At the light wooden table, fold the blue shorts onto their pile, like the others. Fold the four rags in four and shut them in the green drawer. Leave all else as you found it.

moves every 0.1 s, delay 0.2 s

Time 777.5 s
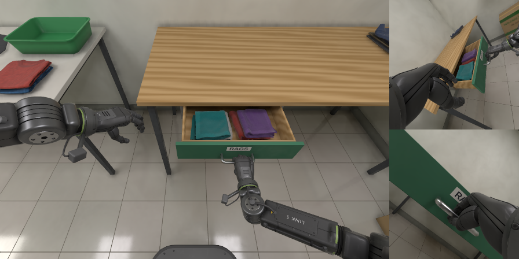C552 R541656335499574567500433574000t512538602i518542605m504537602r491539600l478549591e601610253 L459599324519597515426524438035t513484604i517437605m503437605r490437602l477435591e377538262 E500552

R500495533r500499499
R499495532
R500495532
R499495532
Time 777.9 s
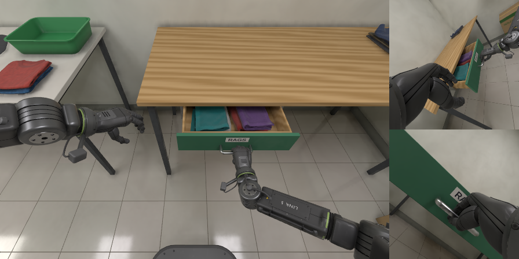C552 R541657346499574567500433574000t512538602i518542605m504536602r491538600l478549591e598610259 L459600324519597515426524438035t513484604i517437605m503437605r490437602l477435591e377538262 E500552

R500495531l500499500
R499495530
R499495529l500498499e490498520
R499495528t506530481
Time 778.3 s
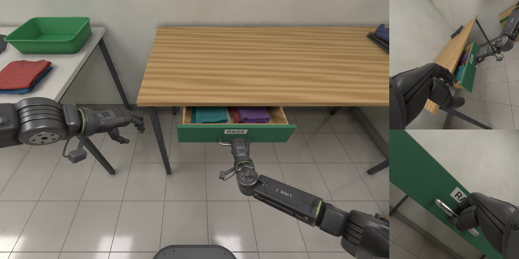C552 R541657356499574567500433574000t512538602i518542605m504536602r490538600l477549592e594611264 L459600323519597515426524438035t513484604i517437605m503437605r490437602l477435591e377538261 E500552

R499495527
R500495526
R499495525t507530481
R499495523
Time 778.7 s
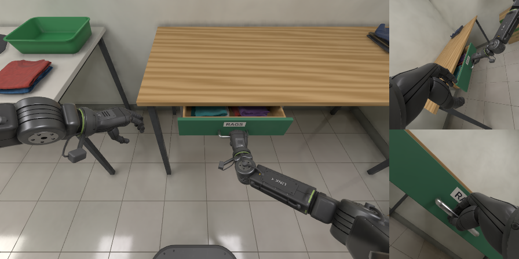C552 R541656364499574567500433574000t512538602i518542605m504536602r490538600l477548591e591610270 L459599323519597515425524438035t513484604i517437605m503437605r490437602l477435591e377538261 E500552

R499495521
R499495518
R499495516
R499495511
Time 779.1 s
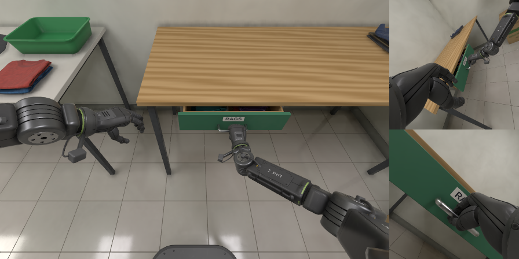C552 R541656371499574567500433574000t513538602i518542605m504536602r490538600l477548591e587610273 L459599323519597515425524438035t513484604i517437605m503437605r490437602l477435591e377538261 E500552

hold
hold
hold
R499495505
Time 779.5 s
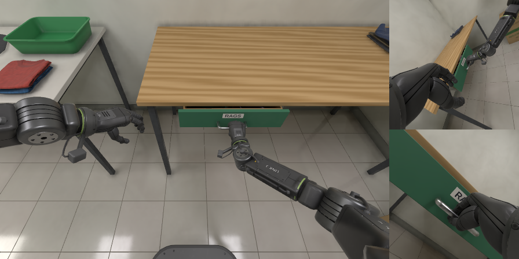C552 R541656374499574567500433574000t513538602i518542605m504536602r490538600l477548591e586610274 L459599323519597515425524438035t513484604i517437605m503437605r490437602l477435591e377538261 E500552

R499495508l501499500
R499495511
R499495513t507530482
R499496513r500499499
R499496511
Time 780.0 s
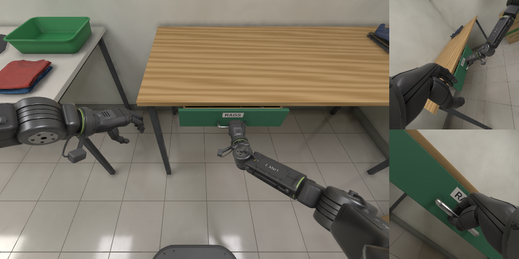C552 R541656376499574567500433574000t513538602i518542605m504536602r490538600l478549591e585609276 L459599323519597515426524438035t513484604i517437605m503437605r490437602l477435591e377538261 E500552

R499496508
hold
hold
hold
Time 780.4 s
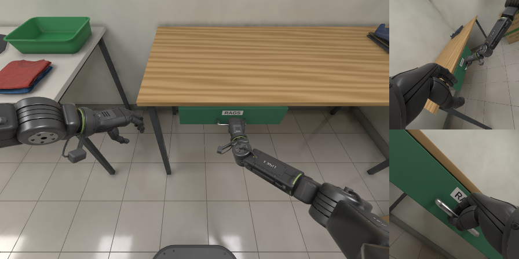C552 R541656379499574567500433574000t513538602i518542605m504536602r490538599l478548591e583609277 L459599323519597515426524438035t513484604i517437605m503437605r490437602l477435591e377538261 E500552

R499496504
R499496505
R499496505
hold
Rt507529482
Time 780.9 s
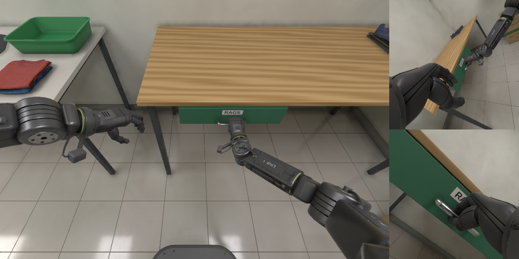C552 R541656380499574567500433574000t512538603i518542605m504536602r490538599l478548591e583609278 L459599323519597515426524438035t513484604i517437605m503437605r490437602l477435591e377538261 E500552

R499496503
hold
hold
R499496504l500498499
R499496506t508529482i497478487
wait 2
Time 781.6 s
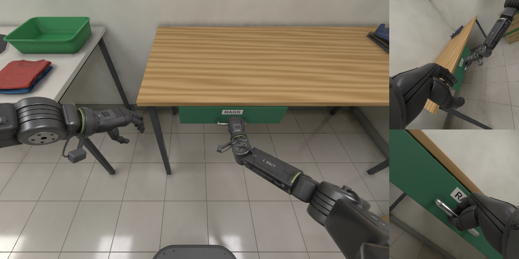C552 R541656380499574567500433574000t512538602i518542605m504536602r490538599l477548591e582609278 L459599323519597515426524438035t513484604i517437605m503437605r490437602l477435591e377538261 E500552

Rl501499500
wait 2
R499496504
R499495505t508529483
R499495506
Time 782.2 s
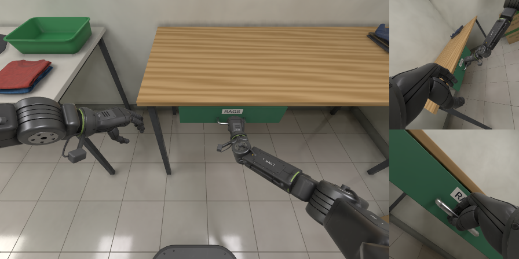C552 R541657381499574567500433574000t513538602i518542605m504536602r490538599l478548591e582609278 L459599323519597515425524438035t513484604i517437605m503437605r490437602l477435591e377538261 E500552

hold
R499496503
hold
Rt508530482
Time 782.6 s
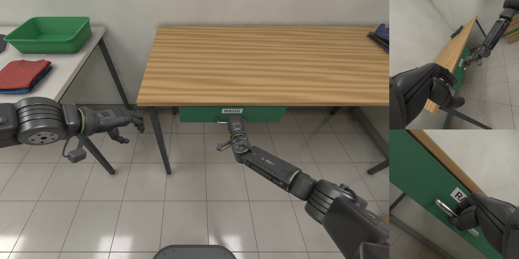C552 R541656382499574567500433574000t513537603i518541605m504536602r490538599l478548591e581609279 L459599323519597515426524438035t513484604i517437605m503437605r490437602l477435591e377538261 E500552

R499496503
R499496504
R499496506
hold
Rr500501501l500498499
Ri497477486l499500500
Ri497478487l499500500
Rt508530481i497478486
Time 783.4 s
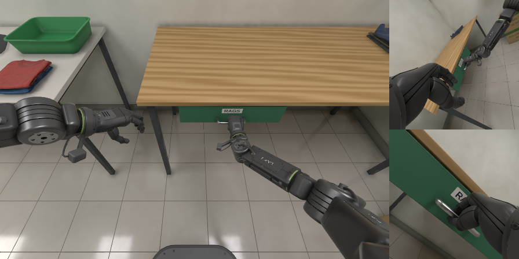C552 R541657382499574567500433574000t513537603i518541605m504536602r490538599l478547591e581609279 L459599323519597515426524438035t513484604i517437605m503437605r490437602l477435591e377538261 E500552

Rt506524488i498483491m501496498
R500494503t502508497i499494497m500499499
R500494502t500499500i500501500m500501500
Ri500501500m500502500r500502500l500502500
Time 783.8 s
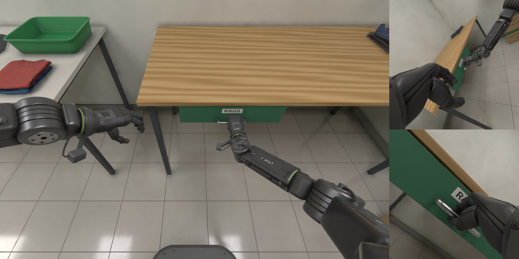C552 R541657382499574567500433574000t512536603i518541605m503535602r490539600l477547591e581609279 L459599323519597515426524438035t513484604i517437605m503437605r490437602l477435591e377538261 E500552

Rt500500499i500502500m500503500r500503500l500503500
R500497501t500500499i500502499m500504500r500503500l500503500
Rt500497499i501507500m499509501r500507501l500506500
Rt500489501i500513501m499517503r499514502l499511501
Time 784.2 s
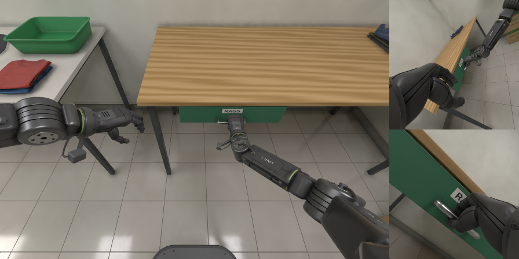C552 R541656383499574567500433574000t512532603i518543605m503538602r490541600l477549591e581609279 L459600323519597515426524438035t513484604i517437605m503437605r490437602l477435591e377538261 E500552

Rt500483501i500516501m500518503r499516502l500512501
Rt500484500m501515502
Rt500494500m500514502r500508500
Rt500501500i500505500m500514502r500506500
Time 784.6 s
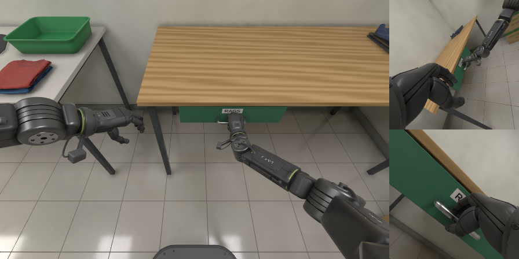C552 R541656383500574567500433574024t512517604i518556605m503550603r490556602l476562592e581609279 L459599323519597515426524438035t513484604i517437605m503437605r490437602l477435591e377538261 E500552

Ri500505500m500515503r500506501
Ri500505501m500516504
Rm500517504r500505501
Rm500518503
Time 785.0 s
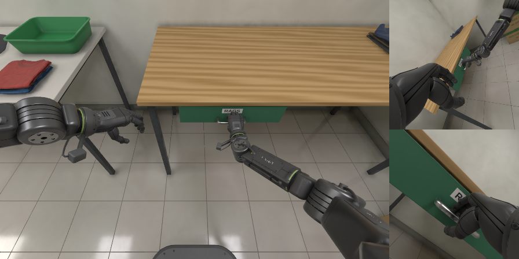C552 R541656382500574567500433574026t512517604i518559605m503554603r490560602l477563592e581609279 L459599323519597515426524438035t513484604i517437605m503437605r490437602l477435591e377538261 E500552

R500498502i500504501m500519503r500504500
R500498502m500520503
R500498501i499504500
R501498501m501520503e501496504
R501498501
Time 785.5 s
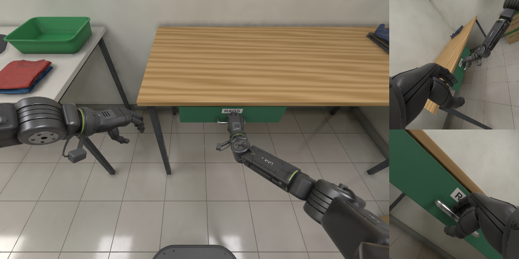C552 R541656382500574567500433574028t512518604i518561606m503557604r490563602l477563592e581609279 L459599323519597515426524438035t513484604i517437605m503437605r490437602l477435591e377538261 E500552

R501498501i500501500m501519502r500498500
R500499501r500497500
R500499501i501498500m500518501
R500499501i501497500
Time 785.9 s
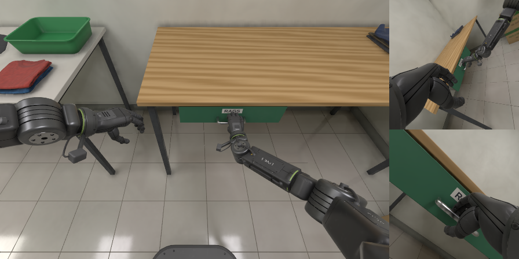C552 R541657381500574567500433574031t512518604i517563605m504560606r490563602l477563592e582609279 L459600323519597515426524438035t513484604i517437605m503437605r490437602l477435591e377538261 E500552

hold
Rm500516501
R501498502m500515501
Rm500514501
